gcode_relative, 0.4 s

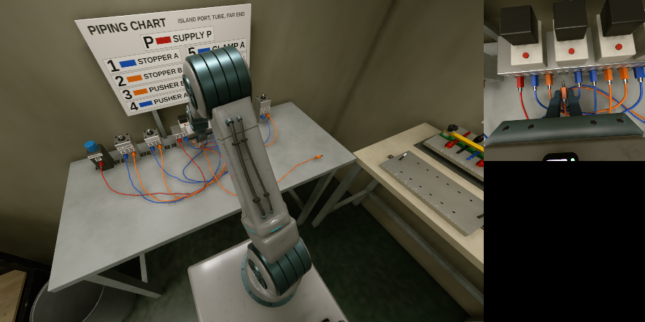R 648 34 60, 42 1 -91, 2 -100 0, 13. Base. Head -24 49. Camera -5 118 638, 60 -27 -76, -41 -91 0

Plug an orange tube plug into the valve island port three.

G91 G1 X10.7 Y-0.7 Z-1.0 A0.0 B0.0 C0.0 S0.2
